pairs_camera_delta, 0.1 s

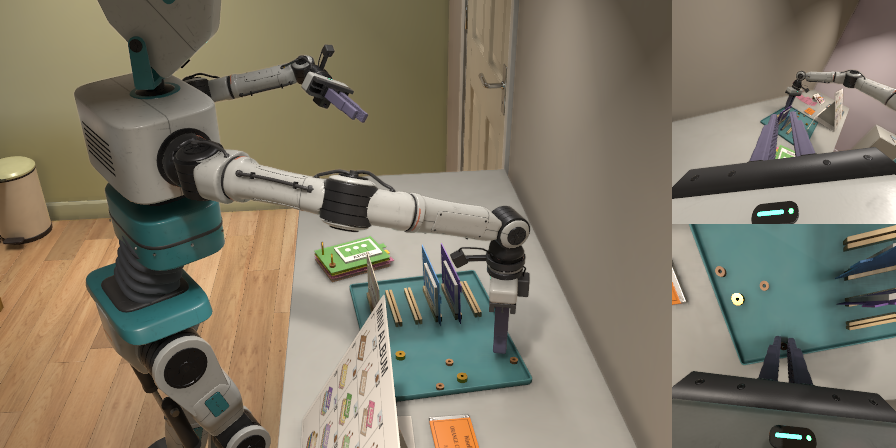R 317 230 1424, 6 87 49, 22 -49 84, 13. L 52 -265 1790, 52 56 -65, -72 -12 -68, 22. Base. Camera 1761, -6 -87 -49

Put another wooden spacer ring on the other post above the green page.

R: position x=-5 y=-32 z=-7 rotation rx=+0.0 ry=+0.0 rz=+0.1 grip=-13 | L: position x=+0 y=+0 z=+0 | base forward=+0 left=+0 turn_left=+0.0
